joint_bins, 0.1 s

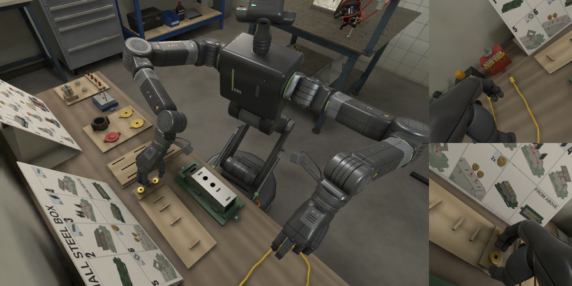R joints 112 21 -109 95 65 -73 93, 576 -55 890, 0 0 -100, 98 -20 0, 31, tips 15 24 125, 24 70 126, 6 70 125, -10 40 66, -22 39 60. L joints 127 71 -107 96 90 -65 17, 537 394 1003, 0 0 -100, -99 15 0, 66, tips 15 -6 124, 24 -87 126, 6 -88 125, -10 -40 66, -21 -40 59. Torso joints 209. Base. Camera 837 361 1598, -55 -37 -75, -60 80 4

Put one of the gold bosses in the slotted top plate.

128 128 128 128 128 128 128 57 128 130 128 128 126 128 128 126 128 128 128 128 128 128 128 128 128 128 128 128 128 128 175 128 128 128 128 128 128 128 128 128 128 128 128 128 128 128 128 128 128 128
